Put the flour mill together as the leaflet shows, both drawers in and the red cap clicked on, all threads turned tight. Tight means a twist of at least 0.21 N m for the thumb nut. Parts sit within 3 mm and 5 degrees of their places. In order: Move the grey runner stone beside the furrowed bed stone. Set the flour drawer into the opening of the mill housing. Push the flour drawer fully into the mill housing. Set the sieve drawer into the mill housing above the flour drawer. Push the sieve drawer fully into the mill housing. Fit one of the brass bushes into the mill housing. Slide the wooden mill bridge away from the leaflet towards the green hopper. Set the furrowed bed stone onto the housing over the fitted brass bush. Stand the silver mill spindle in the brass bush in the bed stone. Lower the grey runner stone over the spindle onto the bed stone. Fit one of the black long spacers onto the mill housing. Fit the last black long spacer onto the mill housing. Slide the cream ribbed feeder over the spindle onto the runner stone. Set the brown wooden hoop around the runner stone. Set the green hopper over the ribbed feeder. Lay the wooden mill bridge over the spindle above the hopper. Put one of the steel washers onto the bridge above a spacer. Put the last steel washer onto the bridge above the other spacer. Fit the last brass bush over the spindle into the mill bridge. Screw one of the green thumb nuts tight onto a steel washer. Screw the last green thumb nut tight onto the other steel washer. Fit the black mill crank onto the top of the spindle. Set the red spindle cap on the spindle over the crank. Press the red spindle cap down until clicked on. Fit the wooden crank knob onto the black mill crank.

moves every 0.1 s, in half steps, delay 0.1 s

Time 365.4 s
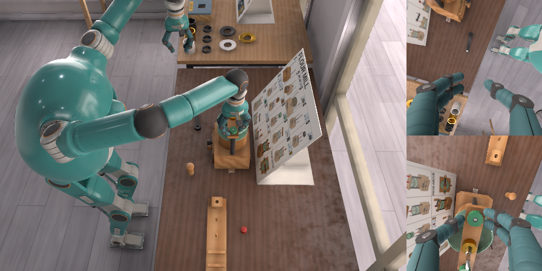C552 R516747450500600500404500471033t500474646i512524647m488524646e455682406 L467718532499600501403500474036t500526645i512474647m488474646e430683593

R498500501500380500500
R498500501500380500500e502508495
R500500500499382498500
R498500501499382498500
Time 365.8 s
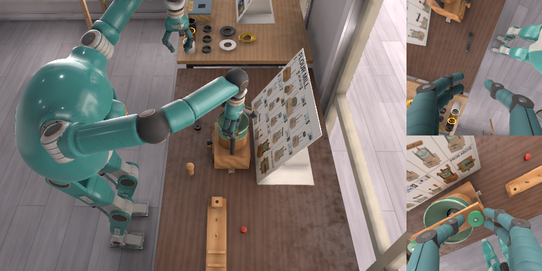C552 R516747451500600500463500407033t500474646i512524647m488524646e456685404 L467718532500600501403500474036t500526645i512474647m488474646e430683592

R497498499500380500500
R497502499500380500500
R499502498500382500500e502508495
R499500498500380500500
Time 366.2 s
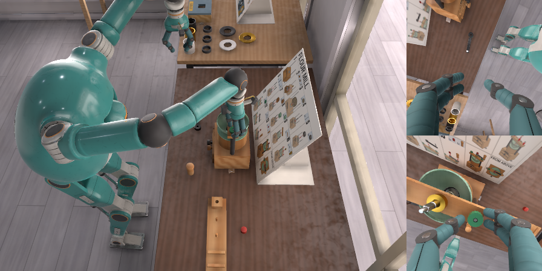C552 R516747451500600500549500413033t500474646i512524647m488524646e457688403 L467718532500600501403500474036t500526645i512474647m488474646e430683592

R499498498500382500500
R499502498500380500500
R501500497500388500500t500504500i500496500m500496500
R500500500500428500500t500505500i500495500m500490500
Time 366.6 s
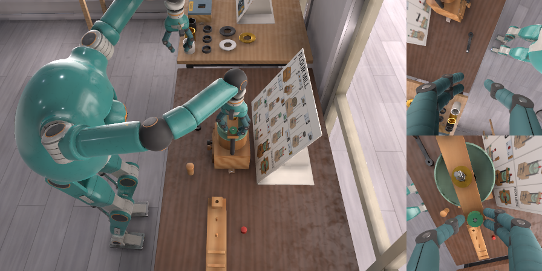C552 R515747450500600500596500473033t500474646i512524647m488524646e458690401 L467718532500600501403500474036t500526645i512474647m488474646e430683592

Rt500505500i500495500m500495500
Rt500505500i500495500m500495500
Rt500505500i500495500m500500499
R500500500500500500500t500501500i500499500m500499500
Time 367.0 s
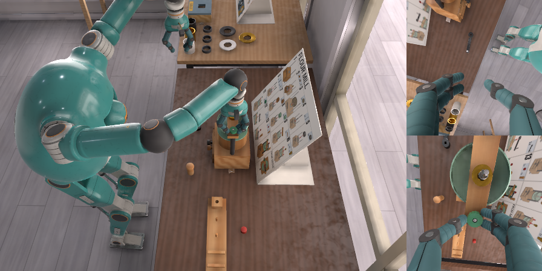C552 R515747450500600500599500515022t500480646i512519647m488519647e458691401 L467718532500600501403500474036t500526645i512474647m488474646e430683592

Rt500510496i500493497m500491497
Rt500517492i500488495m500485495
Rt500515494i500489496m500487496
Rt500515494
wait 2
R501498502500550500500t500514495e498490505
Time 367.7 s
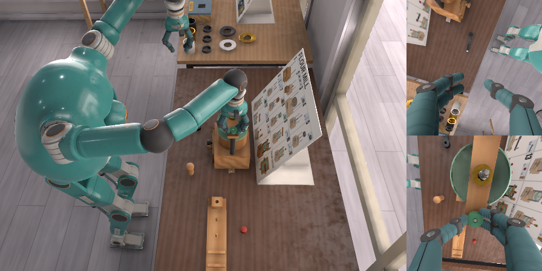C552 R515747450500600500599500516018t500482645i512517646m488517646e458691401 L467718532500600501403500474036t500526645i512474647m488474646e430683592

R501498502500600500500
R501500502500618500500
R501500502500620500500t500516493m500487495
R501500502500618500500t500517493i500488496m500485495e497486508
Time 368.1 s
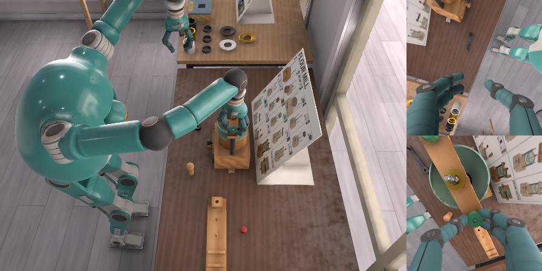C552 R516747450500600500586500448018t500482645i512517646m488517647e458690402 L467718532500600501403500474036t500526645i512474647m488474646e430683592

R501500502500618500500t500519492i500487495m500484494
R501498502500620500500
R503498501500620500500
R503500501500618500500t500518492e492484506
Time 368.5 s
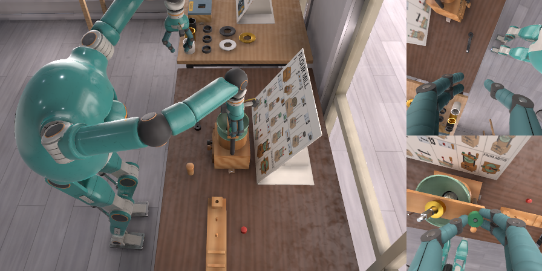C552 R516747450500600500513500401018t500482645i512517646m488517647e457687403 L467718532500600501403500474036t500526645i512474647m488474646e430683592

R501500502502620499500
R501500502500618500500
R503500501500620500500
R503498501500618500500
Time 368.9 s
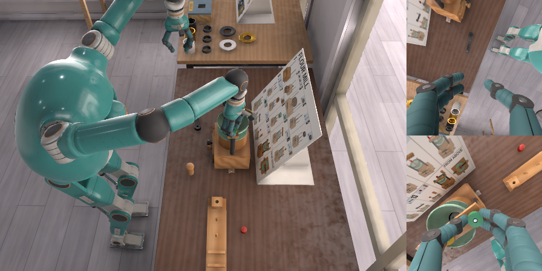C552 R516747450500600500431500428018t500482645i512517646m488517647e456684405 L467718532500600501403500474036t500526645i512474647m488474646e430683592

R500498500500620500500
R500500500500618500500e493480508
R500500500500618500500
R500500500500618500500
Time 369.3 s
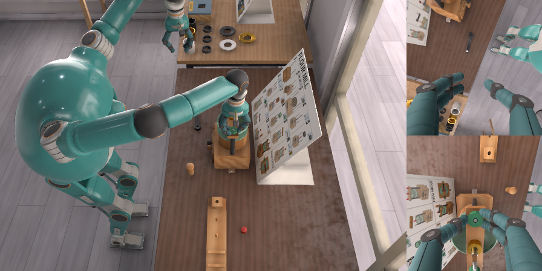C552 R516747450500600500400500508018t500482645i512517646m488517647e455681406 L467718532500600501403500474036t500526645i512474647m488474646e430683593

R500500500500620500500
R500500500500620500500
R501500502500622500500e491480518
R499500503500620500500
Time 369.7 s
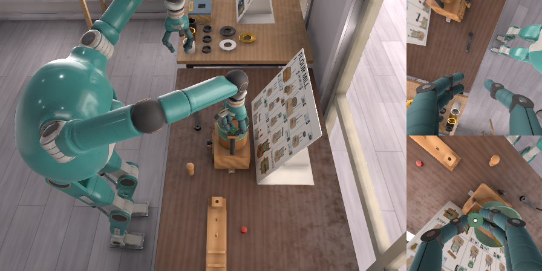C552 R516747450500600500445500584018t500482645i512517646m488517646e454678408 L467718532500600501403500474036t500526645i512474647m488474646e429683593

R499500503500618500500
R499500503500620500500
R501500502500610500500
R501500502500570500500
